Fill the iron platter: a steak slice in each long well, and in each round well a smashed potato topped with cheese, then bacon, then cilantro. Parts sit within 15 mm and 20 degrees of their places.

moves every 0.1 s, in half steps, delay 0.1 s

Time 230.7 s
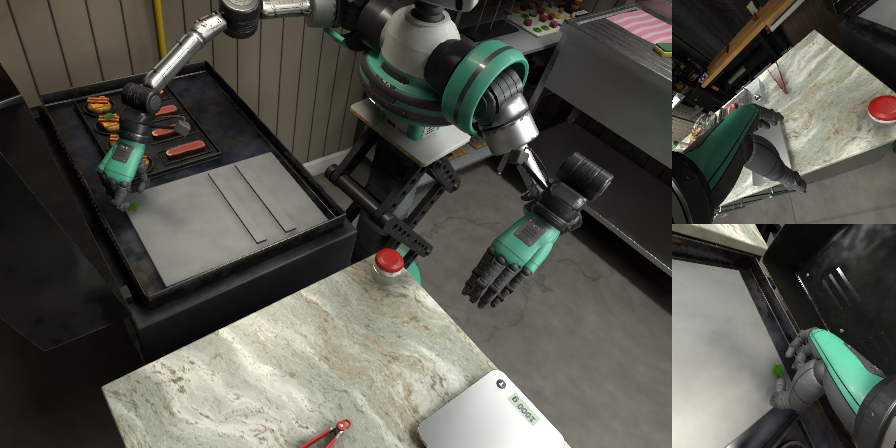C546 R417704444500600501468501405022t517521606i517572608m507544574r490540566l478539560e463635538 L593662379500600499576500565096t515512623i521394624m504394625r487393622l472396602e645677438

hold
hold
hold
hold
R497508501
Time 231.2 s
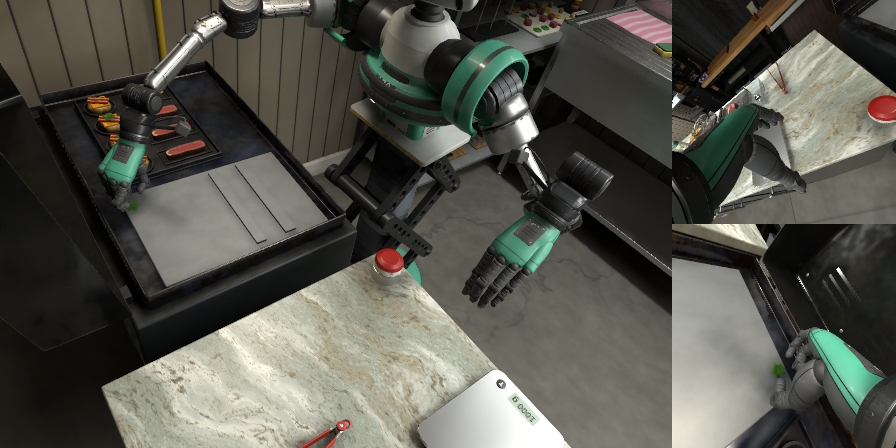C546 R417704444499600501468500405022t517521606i517572608m507544574r490540566l478539560e463635539 L593662379500600499576500565096t515512623i521394624m504394625r487393622l472396602e645677438

R497518501
R497524501
R499522502
R499518502
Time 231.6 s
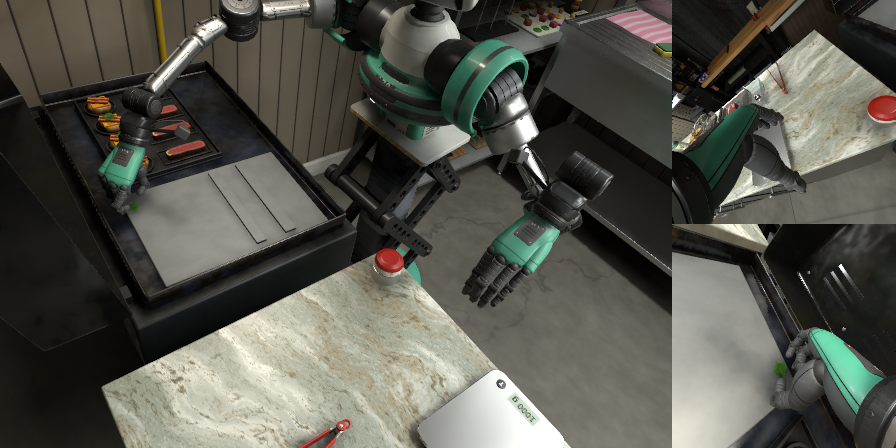C546 R417708444499600501468500405022t517521606i517572608m507544574r490540566l478539560e463637538 L593662379500600499576500565096t515512623i521394624m504394625r487393622l472396602e645677438

R500516500
hold
hold
hold
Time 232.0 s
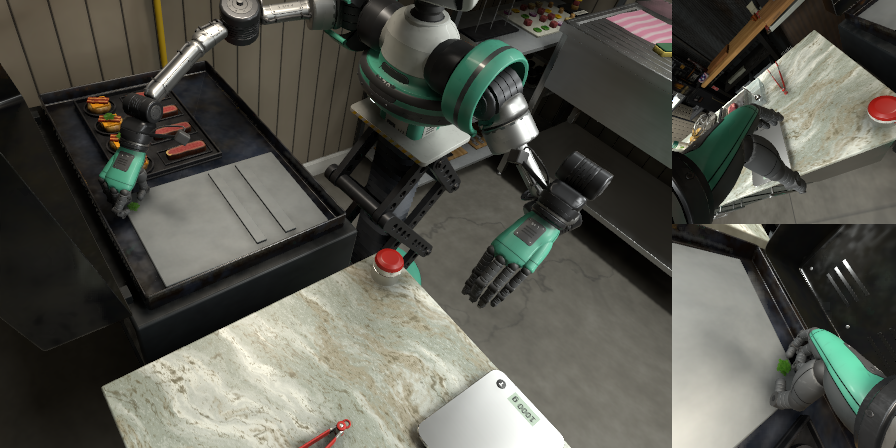C546 R417710445499600501468500405022t517521606i517572607m507544574r490540566l478539560e463639537 L593662379500600499576500565096t515512623i521394624m504394625r487393622l472396602e645677438

Rt500505500i500496501
R501500498
R501502498i500495500
Rt501502500i501495500
R498502499500502500500i501495500
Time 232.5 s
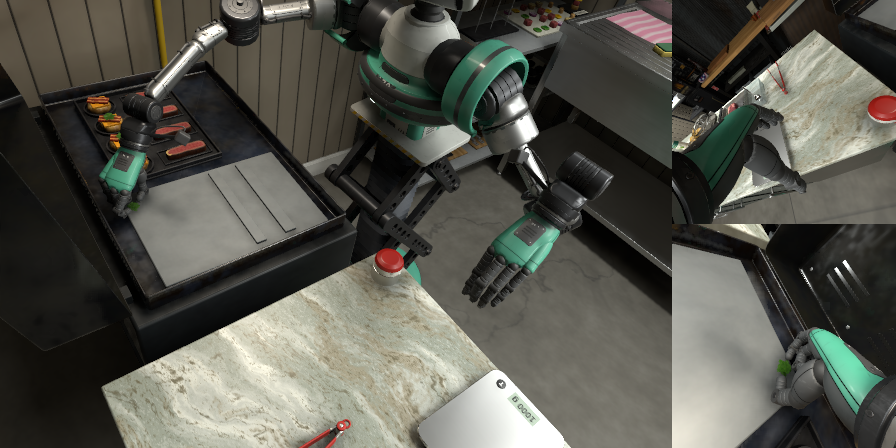C546 R417710444499600501468500405015t517526606i517567607m507544574r490540566l478539560e463639537 L593662379500600499576500565096t515512623i521394624m504394625r487393622l472396602e645677438

Rt501502500i501496501
Rt500499500i499500500
Rt500501499i500500499m500500499r500500498l501501498
Rm500500497r500500497
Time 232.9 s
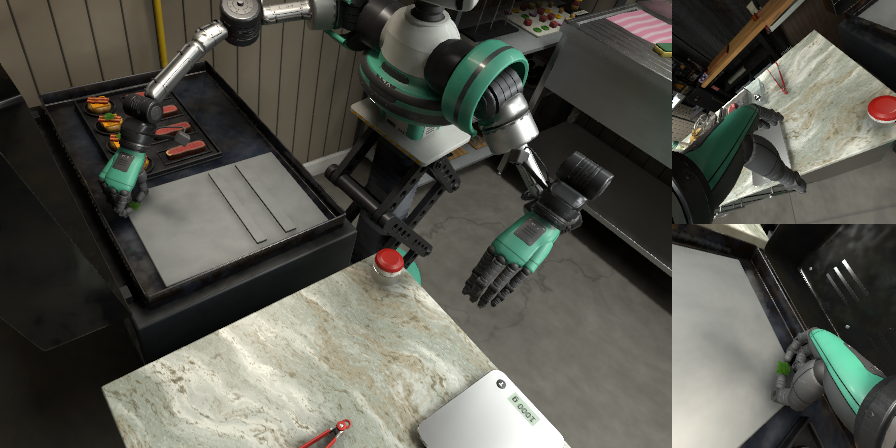C546 R417710444499600501468500405013t517526606i518564607m507544574r490540566l478539560e464639537 L593662379500600499576500565096t515512623i521394624m504394625r487393622l472396602e645677438

R499494502t500503500i500498500r500500497l501500497
R499480502t500502500m500500497r500500497l500500498
R498460503m500500497l500501498
R499442506i501497499r500501498
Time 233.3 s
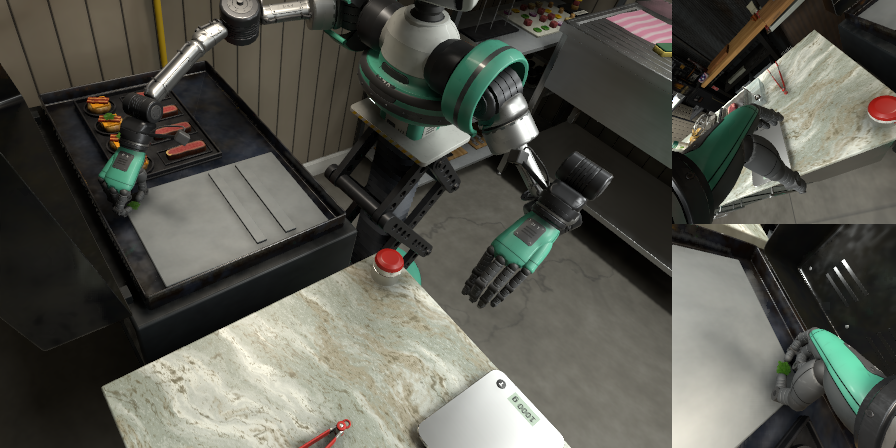C546 R416708444499600501467500405011t517528606i518564608m507544570r490540562l479539556e463637538 L593662379500600499576500565096t515512623i521394624m504394625r487393622l472396602e645677438

R492436518500502500500e491458525
R482442536500506500500
R472460553500508500500t500501499i500497499
R468478565501506498500
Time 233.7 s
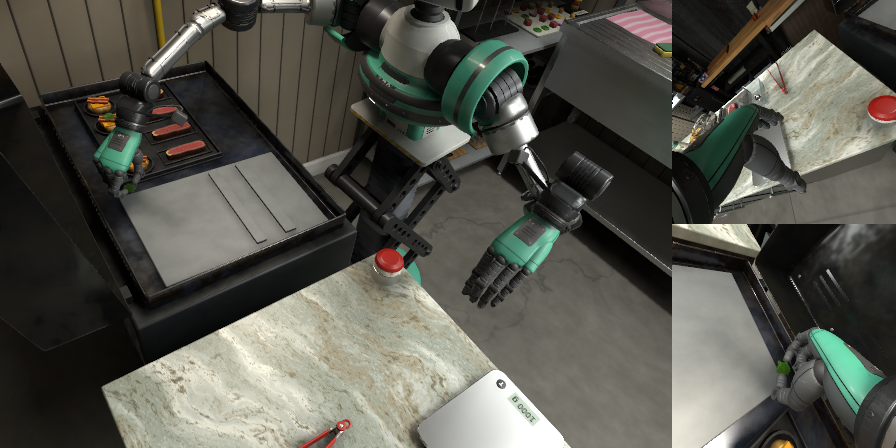C546 R414697449499600500465500406011t517528606i518564607m507544568r490541561l479540555e461629545 L593662379500600500576500565096t515512623i521394624m504394625r487393622l472396602e645677438

R465492570501506498500
R462498570500506500500
R462500570500506500500
R465500570500506500500e496496548
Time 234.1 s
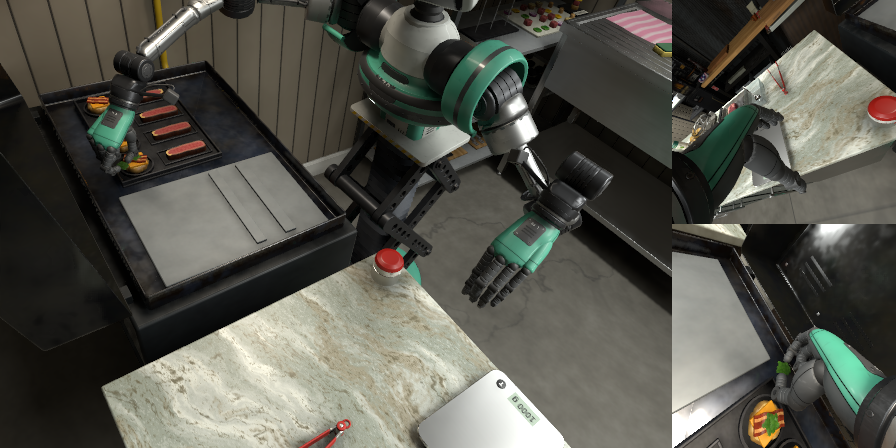C546 R407695463499600500461500408010t518528606i518563607m507544568r490541561l479540555e459629556 L593662379500600499576500565096t515512623i521394624m504394625r487393622l472396602e645677438

R465498570501508498500e499492546
R463498569500508500500
R464500571501506498500
R464500571500506500500
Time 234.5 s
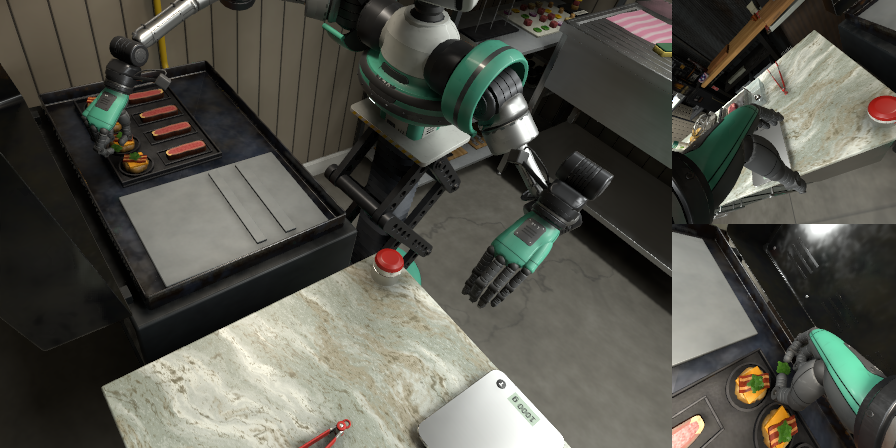C546 R400695477499600500456500410010t518528606i518563607m507544568r490541561l479540555e458629565 L593662379500600499576500565096t515512623i521394624m504394625r487393622l472396602e645677438

R464500571500506500500
R463500569500506500500
R463500569500506500500e504502532
R463500569500508500500e504502530
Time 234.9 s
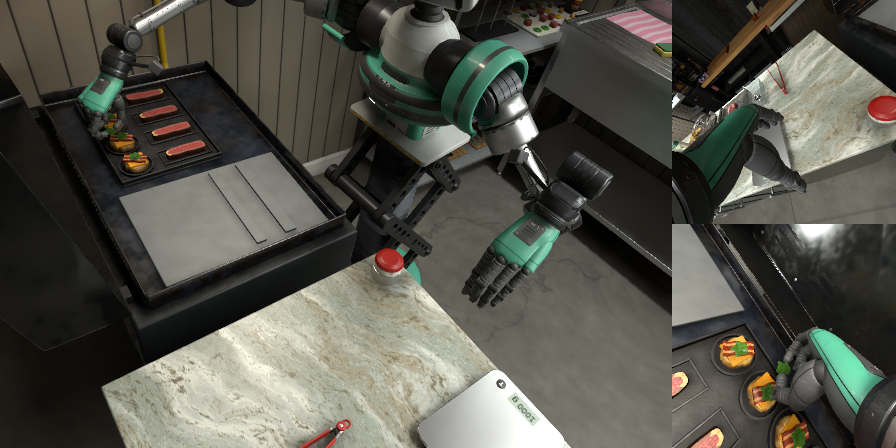C546 R392695491499600500453500412010t518528606i518563607m507544568r490541561l479540555e459630573 L593662379500600499576500565096t515512623i521394624m504394625r487393622l472396602e645677438

R464498571500508500500e505500531
R465500570501506498500
R464500571500506500500
R462502570500508500500
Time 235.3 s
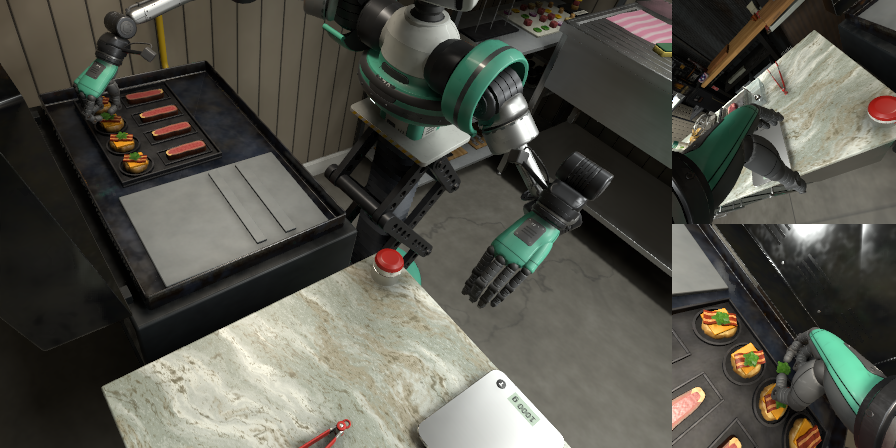C546 R385695505500600500449500414010t518528606i518563607m507544568r490541561l479540555e460631578 L593662379500600499576500565096t515512623i521394624m504394625r487393622l472396602e645677438

R462500570500508500500
R465498570500506500500
R465500570502504501500
R466504568502504501500
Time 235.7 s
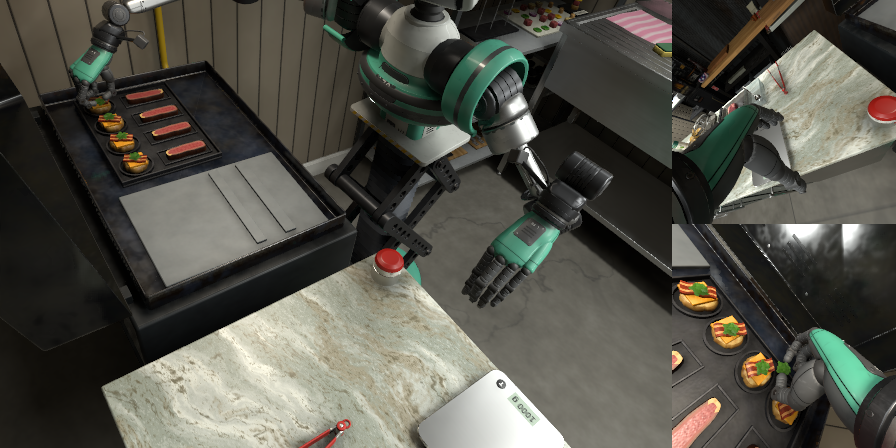C546 R378695519500600500445500417010t518528606i518563607m507544568r490541561l479540555e461633581 L593662379500600499576500565096t515512623i521394624m504394625r487393622l472396602e645677438

R469512558
R478522543
R486522524
R494512510
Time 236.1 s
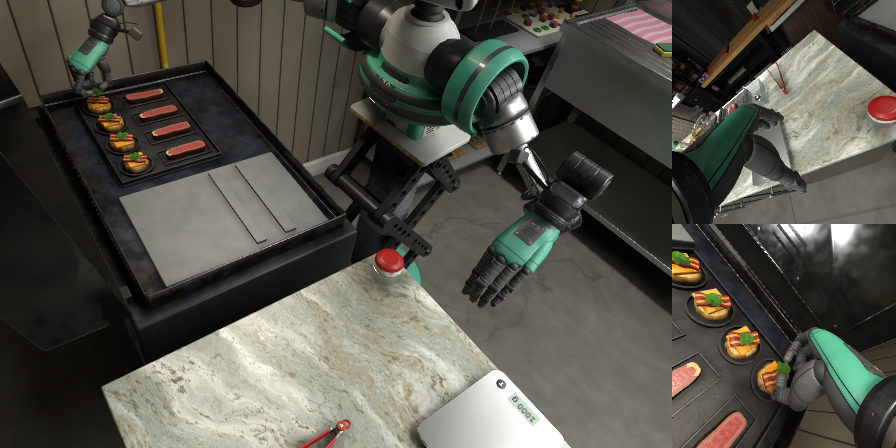C546 R372698530500600501443500417010t518528606i518563607m507544568r490541561l479540555e460636580 L593662379500600499576500565096t515512623i521394624m504394625r487393622l472396602e645677438

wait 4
R500500500
hold
hold
R500514500498500499500
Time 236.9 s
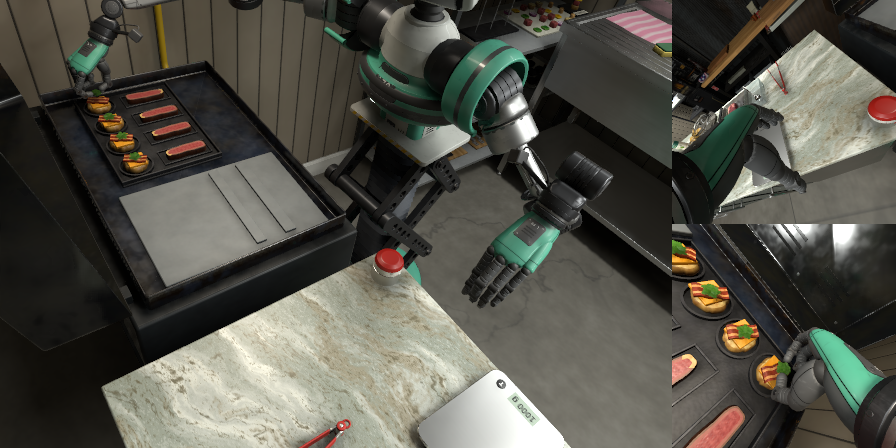C546 R372699530499600501443501418010t518528606i518563607m507544568r490541561l479540555e460636580 L593662379500600499576500565096t515512623i521394624m504394625r487393622l472396602e645677438

R500526500t499501500e497504489
R500526500t500501500i500499500e498504492
R500510500t500499500i500501500
Rt500498500
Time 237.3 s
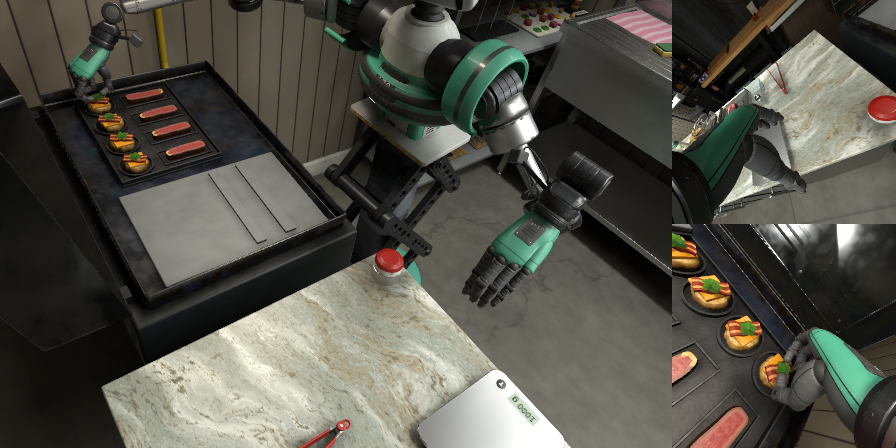C546 R372703530500600500444500417010t517528606i518563608m507544568r490541561l479540555e460637579 L593662379500600499576500565096t515512623i521394624m504394625r487393622l472396602e645677438

R502498501t500497500i500502500
Rt500497500i500503500
Rt499496500i499506500m500500501r500500501l500500501
Rt499498500m500500503r500500502l500500502
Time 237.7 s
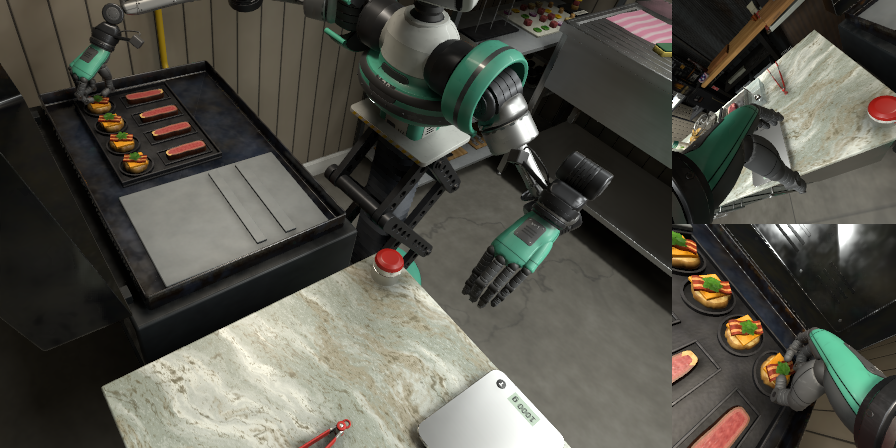C546 R372703530500600500443500418015t517525606i518566608m507544568r490541561l479540555e460637579 L593662379500600499576500565096t515512623i521394624m504394625r487393622l472396602e645677438

R500498500i499504500m500500504r500499503l500499503
R500480500m500500504r500499503
R501454503t500498500i500502500r500500502l501499502
R510428515t499493501i499507500r500500502
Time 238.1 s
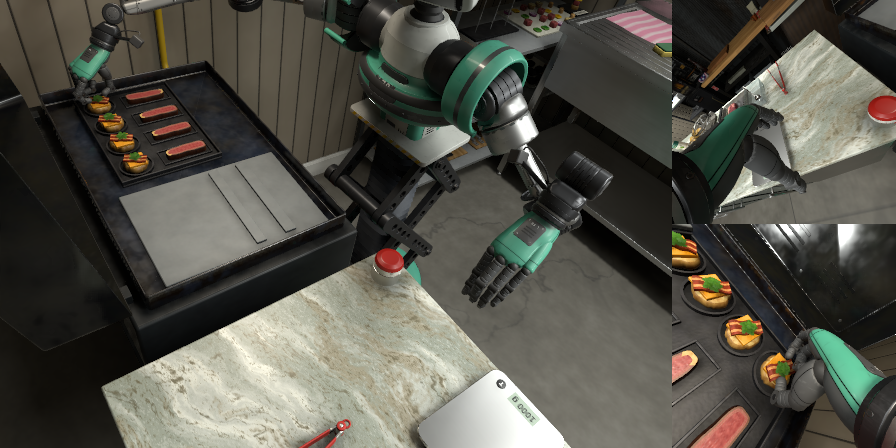C546 R372701530500600500443500418019t516523606i517571608m507543573r490540565l478539558e460636580 L593662379500600499576500565096t515512623i521394624m504394625r487393622l472396602e645677438

R521414532t498488507i498512507m500500501
R534420557t499486514i499515516
R546438577t500485515i500513515
R553454588t502483510i500516508
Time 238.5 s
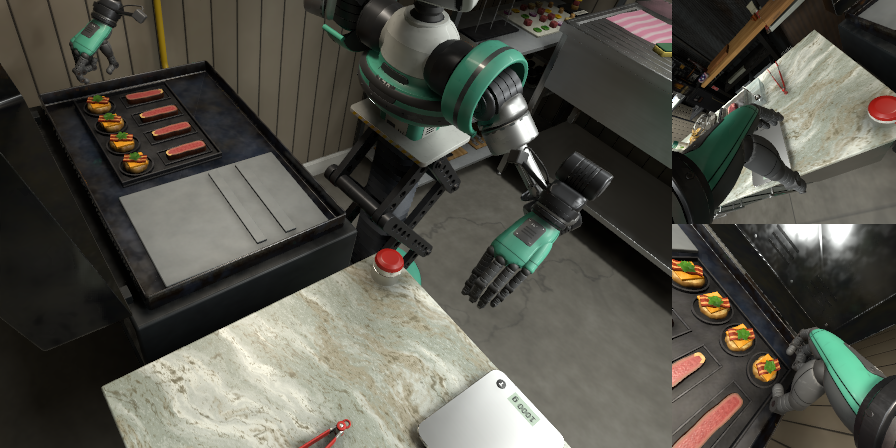C546 R377685538500600500443500418042t515509617i515587621m507543574r490540566l479539559e466630595 L593662379500600500576500565096t515512623i521394624m504394625r487393622l472396602e645677438

R554462591t502485504i500514502
R549466579501498498500t501490500
R541474565t498495499
R526484540i500501500
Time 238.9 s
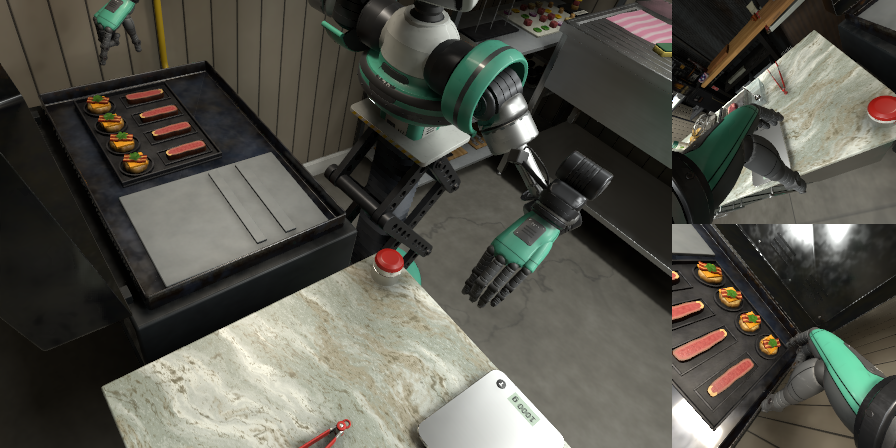C546 R387678555499600500444500417067t517491624i515603624m507543574r490540566l479539559e476632611 L593662379500600499576500565096t515512623i521394624m504394625r487393622l472396602e645677438

R511494518
R501498503
hold
hold
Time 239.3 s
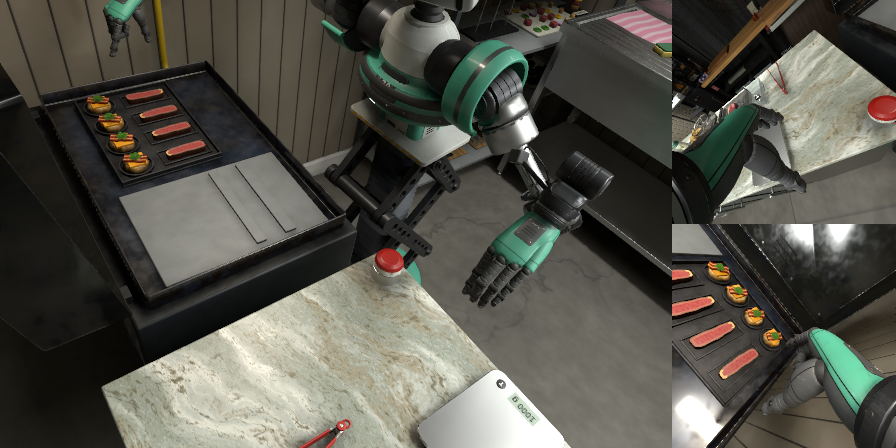C546 R389677558500600501444501417069t515490623i515604624m507543574r490540566l479539559e477632612 L593662379500600499576500565096t515512623i521394624m504394625r487393622l472396602e645677438

hold
hold
hold
hold
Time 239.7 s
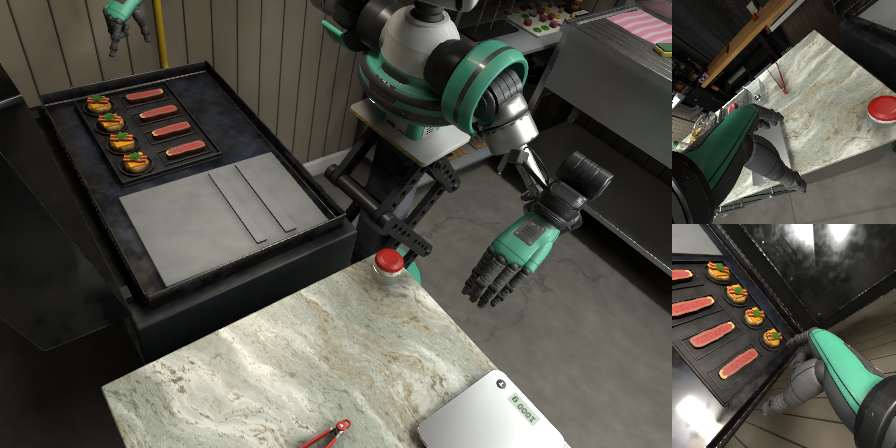C546 R389677558500600501444501417069t515490623i515604624m507543574r490540566l479539559e477632612 L593662379500600499576500565096t515512623i521394624m504394625r487393622l472396602e645677438

hold
hold
hold
hold
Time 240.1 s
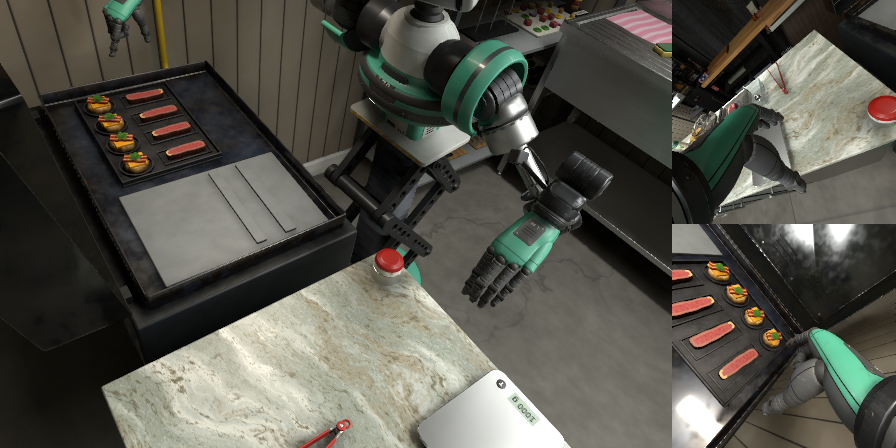C546 R389677558500600501444501417069t515490623i515604624m507543574r490540566l479539559e477632612 L593662379500600499576500565096t515512623i521394624m504394625r487393622l472396602e645677438

done
